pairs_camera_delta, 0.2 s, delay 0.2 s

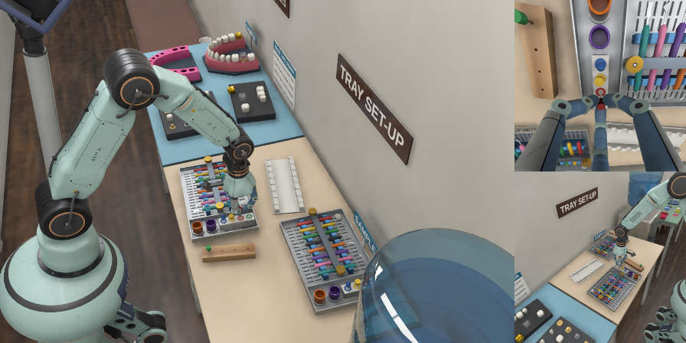R -49 109 1512, 2 73 68, 30 -66 69, 7, tips 0 -10 146, 11 6 146, -10 6 146. Base. Camera 1168, -2 -74 -67

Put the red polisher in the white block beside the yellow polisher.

position x=+0 y=+2 z=+2 grip=-7 thumb thumb_x=+0 thumb_y=+8 thumb_z=-4 index index_x=-9 index_y=-5 index_z=-5 middle middle_x=+10 middle_y=-6 middle_z=-6 | base forward=+0 left=+0 turn_left=+0.0
